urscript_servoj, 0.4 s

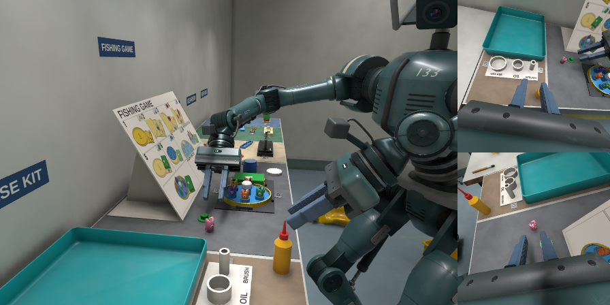R joints 76 31 -85 77 -82 42 -26, 603 -31 65, 31 65 -69, 90 -44 -1, 26. L joints 115 64 -125 114 -106 30 28, 535 224 138, 62 -39 -68, -53 -85 0, 26. Torso joints 310. Base. Camera 770 595 374, -29 -91 -30, -95 30 1
servoj([1.3246, 0.5349, -1.4799, 1.3506, -1.4383, 0.7369, -0.4559]) # right
rq_move(194) # right
servoj([2.0049, 1.1226, -2.1745, 1.9983, -1.8551, 0.5265, 0.4902]) # left
rq_move(194) # left
set_torso([0.310])
set_base([0.000, 0.000, 0.0000])

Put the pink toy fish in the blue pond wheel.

servoj([1.3242, 0.4965, -1.4765, 1.3021, -1.4313, 0.7444, -0.4767]) # right
servoj([2.0045, 1.1230, -2.1746, 1.9978, -1.8533, 0.5251, 0.4882]) # left
set_base([0.000, 0.000, 0.0002])
